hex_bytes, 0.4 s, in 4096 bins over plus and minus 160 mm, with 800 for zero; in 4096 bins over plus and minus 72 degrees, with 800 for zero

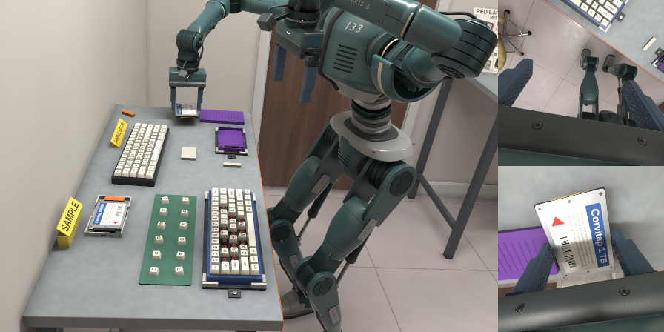R -140 621 1403, -1 100 0, -99 -1 -16, 69. L 118 340 919, 0 100 0, -39 0 92, 110. Base. Camera 667, 5 50 86, 100 -9 0

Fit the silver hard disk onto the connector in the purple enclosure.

BAD51F7297C17F5866768800800800800800800000800800800
